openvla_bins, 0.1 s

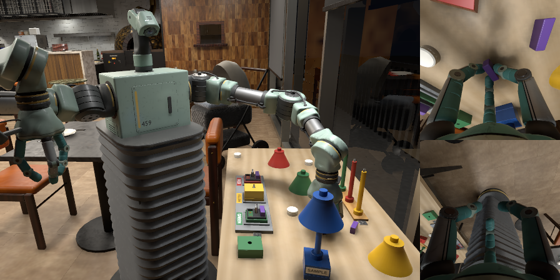R -353 75 657, 3 95 32, -67 -22 71, 33, tips 0 -25 147, 21 13 147, -21 12 147. L 335 254 894, 3 95 32, 98 4 -22, 17, tips 0 15 147, 14 -10 147, -14 -10 147. Base. Camera 559, -3 -95 -32

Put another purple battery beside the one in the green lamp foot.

128 128 128 128 128 128 60 128 128 128 128 128 128 128 128 128 127 122 126 128 131 129 5 128 128 128 128 128 128 128 128 128 128 128 128
